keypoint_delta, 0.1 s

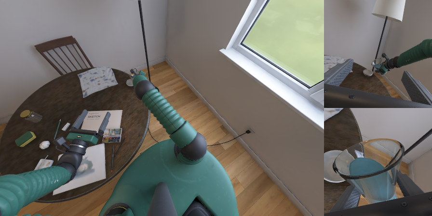R -206 761 751, -23 64 74, 50 -57 65, 72. L -325 504 246, 12 13 99, 99 -2 -11, 110. Base. Head -43 61. Camera 789, 0 87 49, 100 0 0

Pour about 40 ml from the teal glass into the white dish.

R500499499503496505497502497 L500500500
